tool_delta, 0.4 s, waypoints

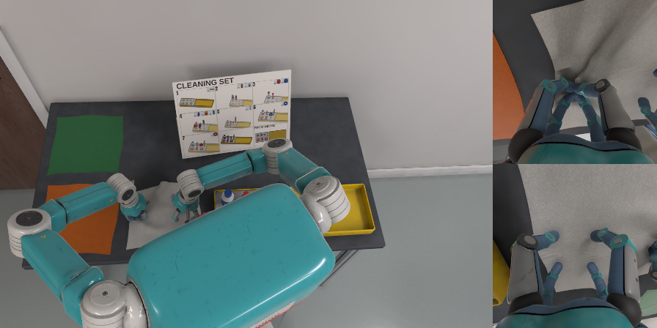R -111 1347 550, -14 99 -2, -78 -10 62, 64, tips 0 -39 123, 39 0 123, 0 38 123, -39 0 123. L -260 1355 538, 14 99 1, 63 -9 77, 0, tips 0 6 118, 8 0 119, 0 -6 118, -4 0 117. Base. Camera 2167, 7 87 48, 100 -8 0

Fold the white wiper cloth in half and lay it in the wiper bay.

R500500506500500498501t500500500i501500500m500500500r499500500 L500500500t500479483i467500467m500531469r528500472 B500500499
